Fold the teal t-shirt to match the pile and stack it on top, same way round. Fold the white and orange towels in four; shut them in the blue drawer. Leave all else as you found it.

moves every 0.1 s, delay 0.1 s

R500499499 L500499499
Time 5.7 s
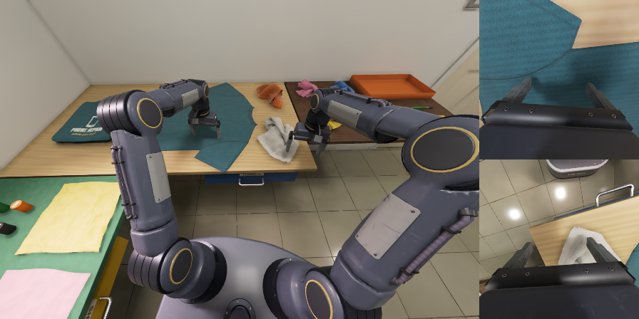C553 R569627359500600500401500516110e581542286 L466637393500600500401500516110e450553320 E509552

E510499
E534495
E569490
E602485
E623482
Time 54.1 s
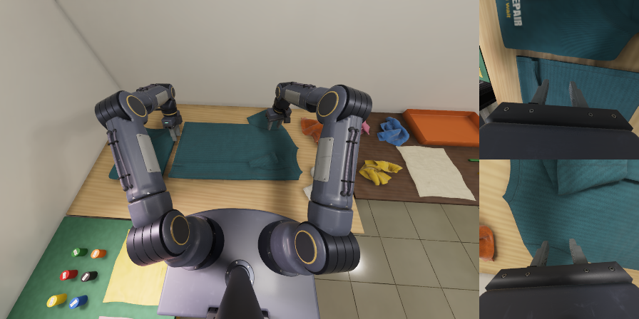C561 R551668397495600507405497470041e569570327 L423671383498595470506530595040e428578330 E503560

R500494515511496502500 L502487514510500499500
R501495514510496502500 L501487513510500499500
R501497509507497501500 L501491508
hold
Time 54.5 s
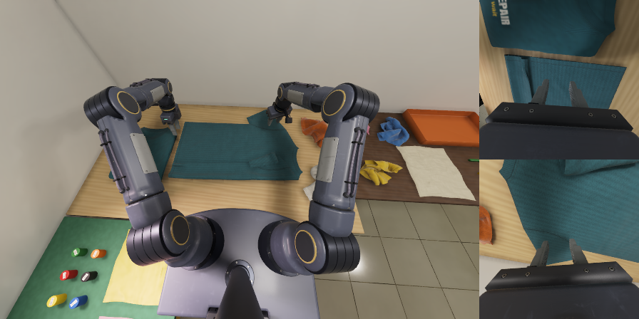C561 R550666403492598518406499465041e571569326 L423666388499598482506518598040e427574328 E503560

hold
hold
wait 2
B504500500
B515500500
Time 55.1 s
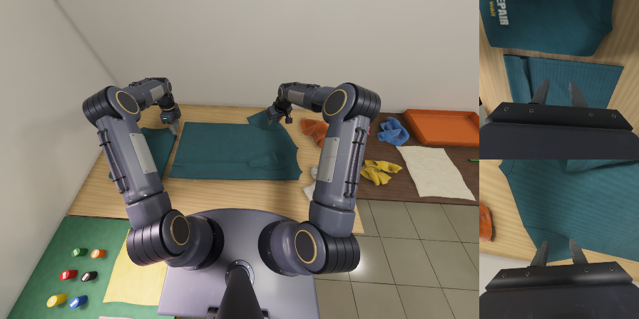C561 R550666403492598520407500464041e571569326 L423666388499598482506518598040e427574328 E503560

B530500500
B542500500
B550500500
B551500500
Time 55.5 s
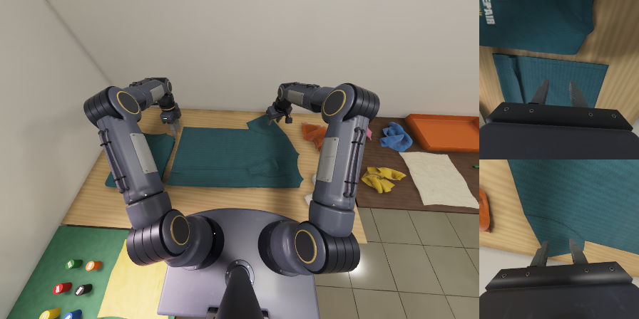C561 R550667404492598519407500465041e571569324 L423666388499598482506518598040e427574326 E503560

B547499500
B536499500
B522500500
hold
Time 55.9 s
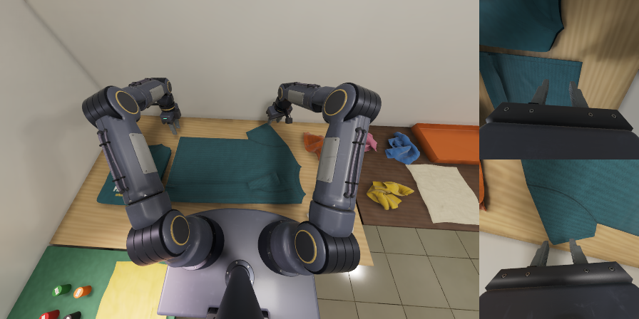C561 R550666403492598519407500464041e571569323 L423666387499598482506518598040e426573325 E503560

L500499497501500500500
hold
hold
hold
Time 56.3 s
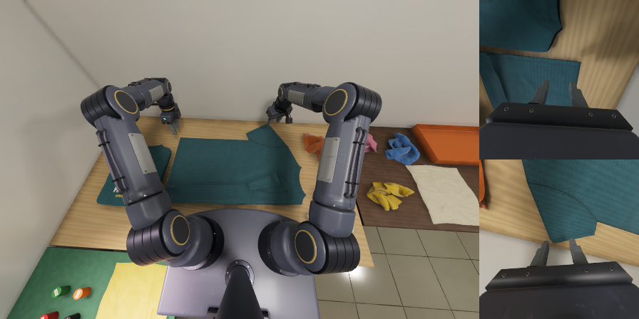C561 R550666403492598520407500464041e571568326 L423666388499599483506517598040e426573328 E503560

hold
L500498499
hold
hold
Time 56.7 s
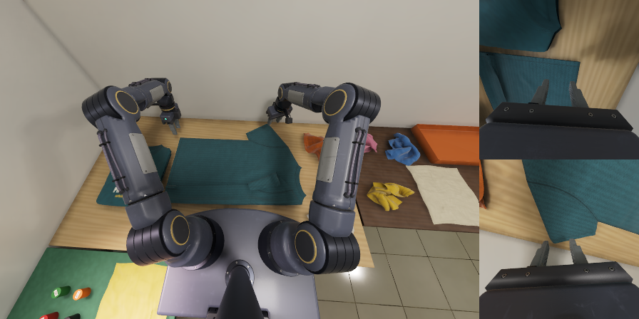C561 R550666403492598520407500465041e571569326 L423666388499598483506517598040e426573328 E503560

hold
R501506508502500501500 L500506504502500500500
R502513516504501501500 L500513508504500500500
R503518520505501501500 L500517510505500500500
R503516518505501502500 L501516509505500500500
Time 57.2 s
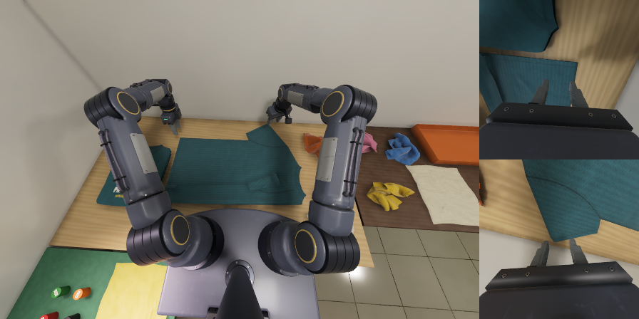C561 R551669407492597522406500465041e571572328 L423669390499599485506515599040e426575328 E503560

R503516516505501502500 L500515508505500499500
R502516515505501502500 L501515507505500499500
R501516513505501501500 L500516507505500500500
R501515509505501501500 L501516505505499500500
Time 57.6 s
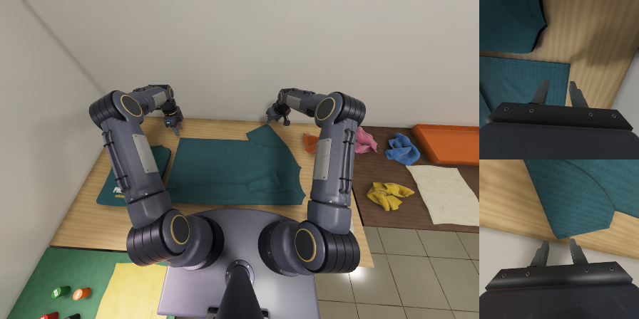C561 R552676414490595529406500466041e571580331 L423676394500600492506508599040e426579330 E503560

R502515506505501502500 L500516503505499500500
R501515503504501502500 L500516501505500499500
R500516501 L500516500
R500517499501500500500 L501517499502500500500
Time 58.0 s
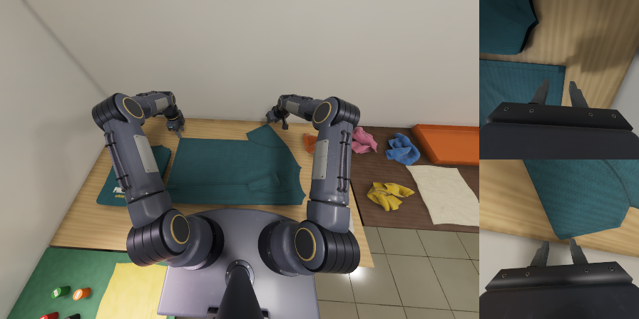C561 R552683418488593535405500468041e572585333 L423683396500600499506501600040e424581330 E503560

R501517499 L501518500
R501516499 L501517499
R501513500 L500515499
R500512499 L500513499
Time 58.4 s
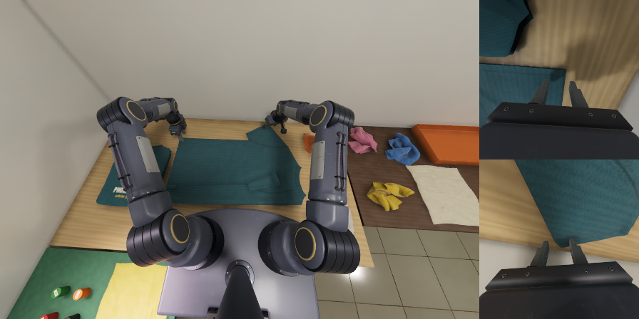C561 R552690418488593535405500468041e572589334 L423690396500600500506500600040e424585332 E503560

R500509499 L500510499
R500507498 L500507499
R500504499 L500504499
R500503499 L500503499
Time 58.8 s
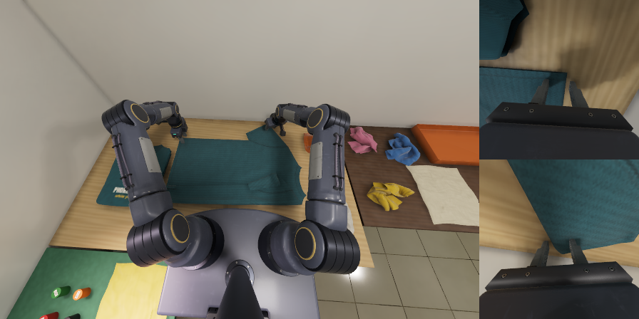C561 R552695418488593535405500468041e572593335 L423695396500600500506500600040e424589333 E503560

hold
hold
R500502499500500500497 L500502498500500500497
hold
hold
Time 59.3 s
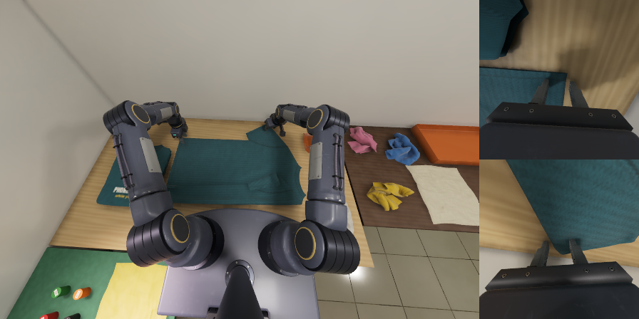C561 R552695418488593536405500468041e572593336 L423696396500600500505500600040e424589334 E503560

R500502498500500499494 L500502498500500500495
R500502498
hold
L500502498
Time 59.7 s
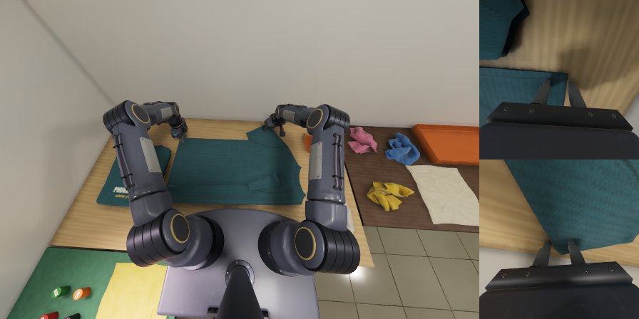C561 R552695418488593536405500468035e572593336 L423696396500600500505500600035e424589334 E503560

R500502498500500500497 L500502498501500500496
R499502498
hold
hold
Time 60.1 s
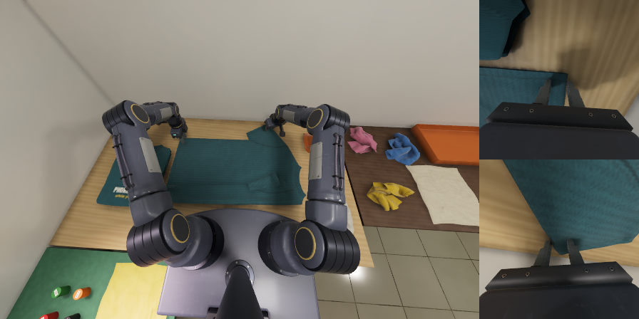C561 R551695418488592536405500468032e572593336 L423696396500600500505500600032e424589333 E503560

R500502498499500499497 L500502498500500500497
R499502498
R499502498500500500497 L500502498500500500497
R499502498500500500500
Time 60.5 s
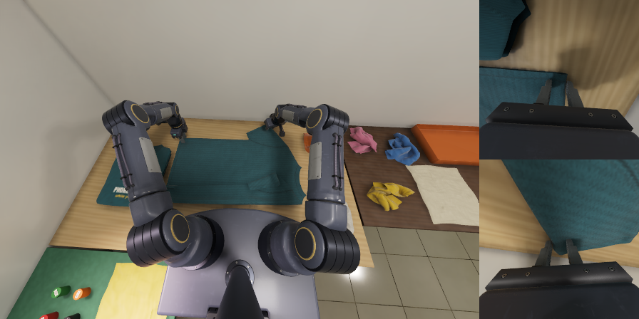C561 R551695418488593536405500468026e571593336 L423696395500600500505500600026e424589333 E503560

R499502498500500500497 L500502498501501500496
L500502497
R499502498500500500497 L500502497500500500497
L500502497
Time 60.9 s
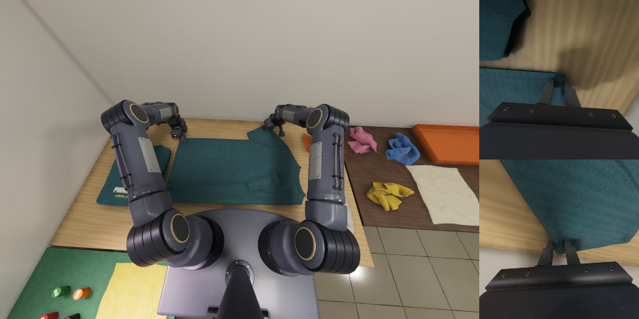C561 R551695418488592536405500468020e571593336 L423696395500600500506500600020e424588333 E503560

R499502498499500499497 L500502497500500500497
R498502498
R498502498500500500497 L500502497500500500497
R498502497500500500500
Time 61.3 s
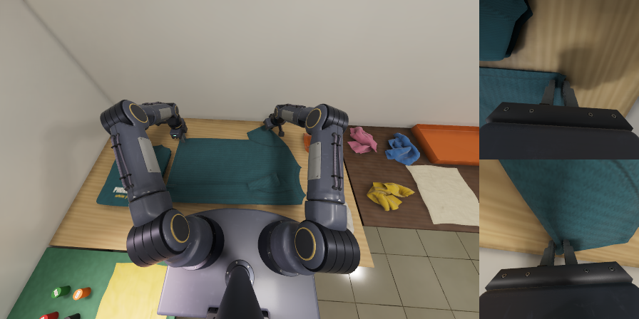C561 R550695418488593536405500468014e570593336 L423696395500600500506500600014e424588333 E503560

R499502497500500500493 L501502497500500500493
R498502497500500500493 L500502496500500500493
hold
R499502498 L500502496
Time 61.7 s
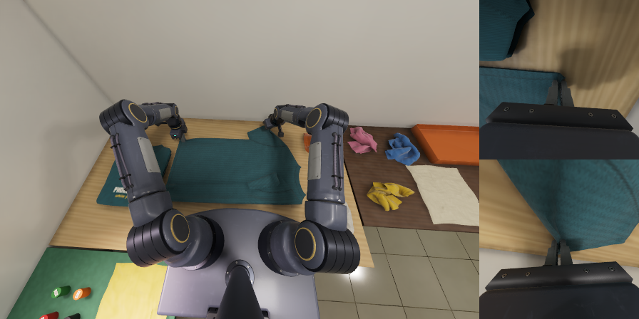C561 R550695417488592536405500468005e570592335 L423696394500600500506500600005e424588333 E503560

hold
R498502498 L500502496
L501502496
hold
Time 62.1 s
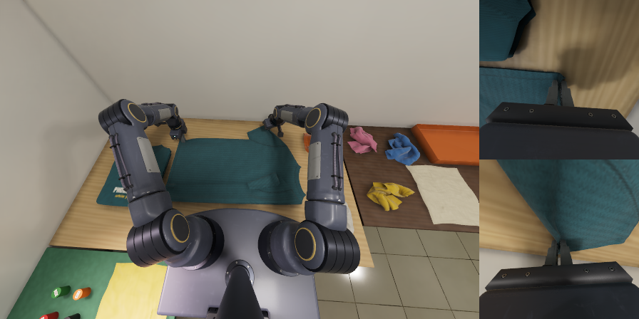C561 R549695417488592536405500468005e570592335 L423696393500600500506500600005e423587332 E503560

hold
hold
R500496495 L500498496
R500490492 L500494495
R500484491500500500495 L500491495
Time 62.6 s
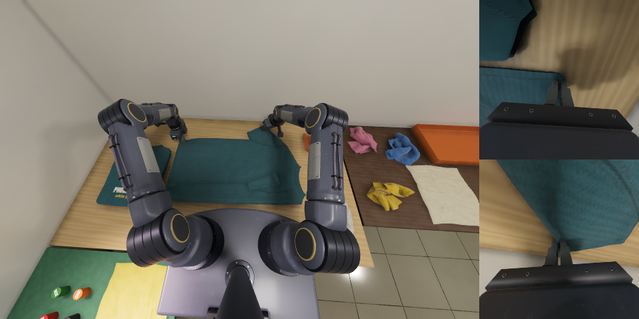C561 R549694416488592536405500468005e570591335 L423695393500600500506500600005e423587332 E503560

R500482490 L501489495
R501483489 L501489495
R501483488499500500500 L500490495501500500500
R501483487499502500500 L500492494502500500500
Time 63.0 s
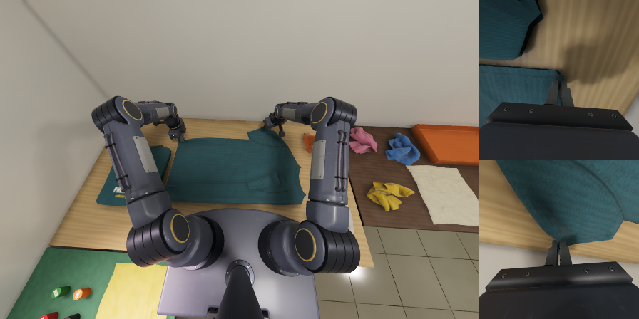C561 R549688413488592536405500468003e571583333 L423692391500600500506500600005e423583330 E503560

R501482486499503500500 L500492494504500500500
R501481484499504500500 L500492493505500500500
R502480482499504499500 L500491492506500500500
R501480480498504499500 L500491492506500500500
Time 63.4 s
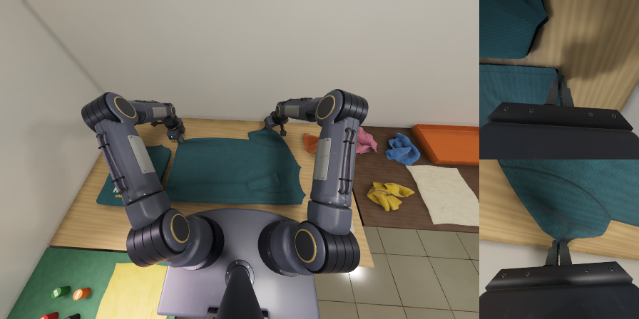C561 R549681407489593535404500472003e570574329 L422689389500600505506495600005e422577327 E503560

R501479479498504500500 L500491491506500499500
R502479479499505500500 L500492491505500499500
R502479478499505500500 L500492491505500500500
R501481477498504500500 L499492491505500500500
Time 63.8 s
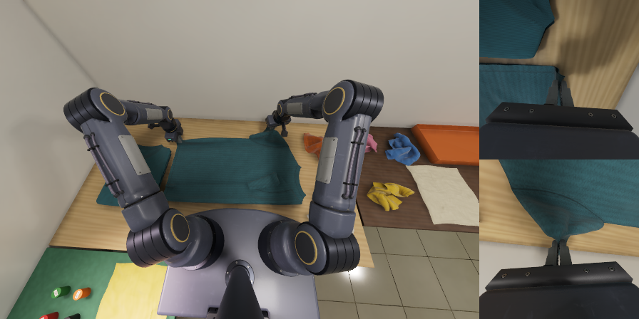C561 R550672399492594534403500478003e569564323 L422685386501599513505487599005e420571323 E503560

R502482477498504500500 L500493490506500500500
R502483476499504500500 L500493490506500500500
R502485476499504499500 L500494490506500500500
R501487477499504499500 L499495490505500499500
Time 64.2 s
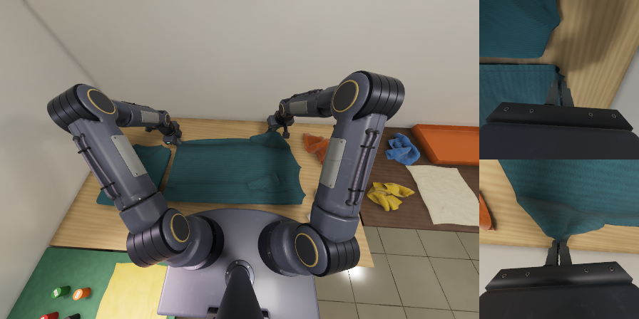C561 R551665390494594533401500483003e568555316 L422683382501598521505479598005e419566319 E503560

R501489477498505500500 L499496490505500499500
R502492478498505500500 L500497491505500500500
R502495479499504500500 L500498492506500500500
R501498479500504500500 L501499492507500500500
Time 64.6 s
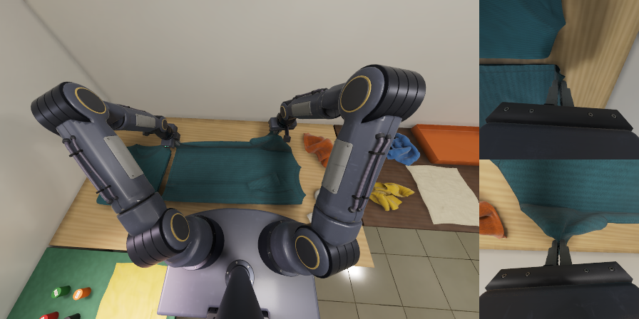C561 R551660381497595531401500490003e566548310 L422681378502596528505472596005e418562315 E503560

R502501480501504500500 L500500492508500500500
R502505481502504500500 L500501492508500499500
R501507480502504500500 L500502492508500499500
R501509480502504500500 L499503492508500500500
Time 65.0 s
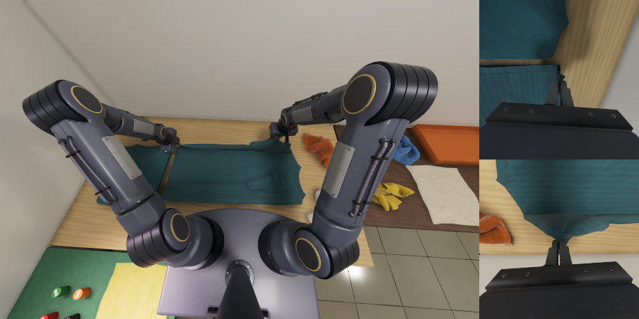C561 R552661373498595532400500495003e563544306 L422682376502593538505462592005e418560313 E503560

R501510481502504500500 L501503492509500500500
R502512481502504500500 L501503492508500499500
R501512481502504500500 L500504492508500499500
R501512481502504500500 L499504493508500500500
